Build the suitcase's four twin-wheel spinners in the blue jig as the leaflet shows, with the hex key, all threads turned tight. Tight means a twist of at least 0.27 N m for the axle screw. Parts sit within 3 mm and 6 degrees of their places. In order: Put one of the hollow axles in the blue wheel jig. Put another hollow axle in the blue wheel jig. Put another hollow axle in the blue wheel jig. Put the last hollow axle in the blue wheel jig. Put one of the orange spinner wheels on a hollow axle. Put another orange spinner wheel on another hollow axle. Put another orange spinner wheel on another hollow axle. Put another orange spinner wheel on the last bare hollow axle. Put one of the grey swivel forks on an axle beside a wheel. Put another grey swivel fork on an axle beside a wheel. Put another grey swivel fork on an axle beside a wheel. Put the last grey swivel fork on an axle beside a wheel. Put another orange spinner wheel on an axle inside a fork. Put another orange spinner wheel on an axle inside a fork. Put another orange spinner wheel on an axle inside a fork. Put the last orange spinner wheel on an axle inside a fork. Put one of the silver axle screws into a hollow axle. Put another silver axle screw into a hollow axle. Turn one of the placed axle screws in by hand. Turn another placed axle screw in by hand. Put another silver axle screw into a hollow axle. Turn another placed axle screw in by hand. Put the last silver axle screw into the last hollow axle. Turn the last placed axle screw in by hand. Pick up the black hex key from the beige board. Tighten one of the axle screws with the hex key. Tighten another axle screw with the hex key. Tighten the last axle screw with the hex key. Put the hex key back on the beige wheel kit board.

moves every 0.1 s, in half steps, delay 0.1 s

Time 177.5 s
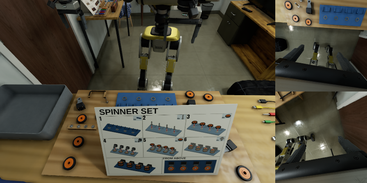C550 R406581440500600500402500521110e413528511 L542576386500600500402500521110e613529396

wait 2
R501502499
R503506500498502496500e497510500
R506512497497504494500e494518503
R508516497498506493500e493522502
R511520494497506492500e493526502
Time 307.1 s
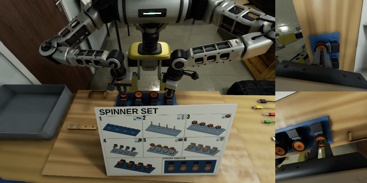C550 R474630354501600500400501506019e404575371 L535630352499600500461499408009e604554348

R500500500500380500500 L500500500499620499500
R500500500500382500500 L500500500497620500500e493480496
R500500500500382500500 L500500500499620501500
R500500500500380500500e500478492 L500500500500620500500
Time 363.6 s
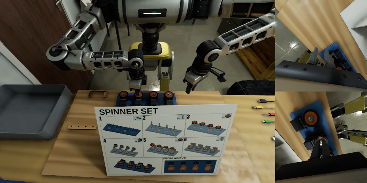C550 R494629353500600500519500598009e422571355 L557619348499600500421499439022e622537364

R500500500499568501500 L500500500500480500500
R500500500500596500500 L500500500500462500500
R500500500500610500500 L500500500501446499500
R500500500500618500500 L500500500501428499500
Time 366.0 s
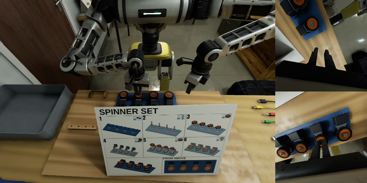C550 R494629353501600500403501526009e424586361 L557619348499600500561501579022e624540365

R500502500500616500500 L500500500500434500500
R500500500499604499500e503514508 L500500500500454500500
R500500500499586499500 L500500500500472500500
R500500500499550499500 L500500500500488500500
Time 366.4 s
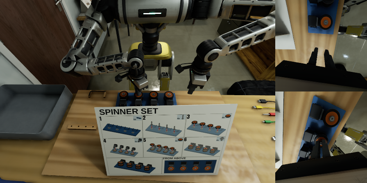C550 R494629353500600499454500589009e424588362 L557619348499600500517500599022e624541365

R500500500500518500500 L500500500
hold
hold
R500500497500500500515 L500500500500500500497
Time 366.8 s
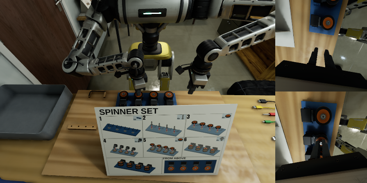C550 R494629353500600499475500597009e424589363 L557619348499600500511500599022e624541365

hold
R500500500
hold
R499498501 L497500500
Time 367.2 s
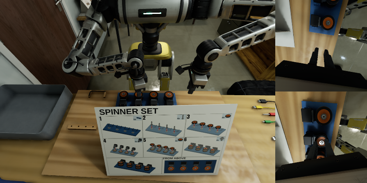C550 R494629353500600500475500597024e424589363 L557619348499600500511500599019e624541365

R500492500 L493500499
R497484500500494500500 L484502499500504500500
R490474502499484499500 L474502498500506500500
R476472505500466500500 L462502494500508500500e463492466
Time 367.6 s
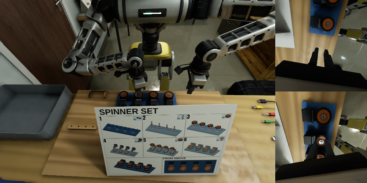C550 R494627353500600499473501596024e424588362 L555619348499600500512500599019e622541363

R461480510500444500500e458468507 L452502493500510500500e452490458
R448490515500424500500e440446512 L440504494500512500500
R437502518500410500500e429444527 L430504493500512500500
R433508520500402500500 L425504493500514500500
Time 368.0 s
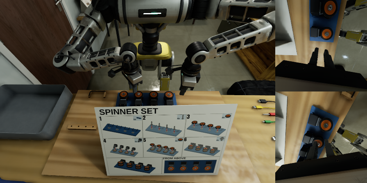C550 R488623355501600499446501584024e416581364 L547620347499600500518500598019e613540355

R431510518500398500500 L422504496500516500500
R431510518500398500500 L422504499500516500500
R431510518500398500500 L424504503500516500500
R433510520501398501500 L424504509500514500500
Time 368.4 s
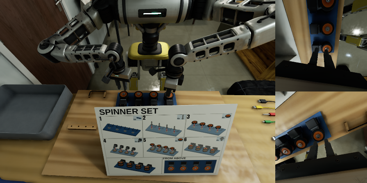C550 R472625359501600499402502518024e401573374 L529621346500600500530500595019e597541345

R431510518500396503500 L424504511499514501500
R433508517500396500500 L426506516499516501500e423504483
R431508518500398500500 L427504520500516500500
R433510520500398500500 L431504521500514500500
